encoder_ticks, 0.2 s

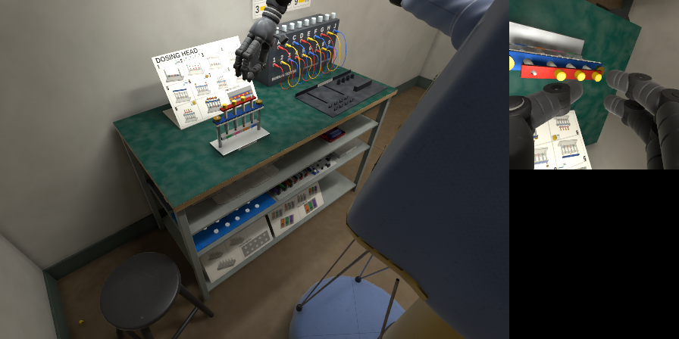R joints 91 44 -77 115 -68 15 68, 701 -24 1083, 1 57 -82, -16 82 56, 24, tips 0 -24 177, 15 22 178, -15 23 178. Torso joints 671. Base. Camera 25 554 1474, 54 -49 -68, -67 -74 -1
3083,2547,1168,3354,1272,2220,2820,24,0,-24,177,15,22,178,-15,23,178,671,0,0,2048

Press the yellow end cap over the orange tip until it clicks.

3106,2527,1150,3355,1244,2204,2742,25,0,-24,177,15,23,177,-15,23,179,671,0,0,2048
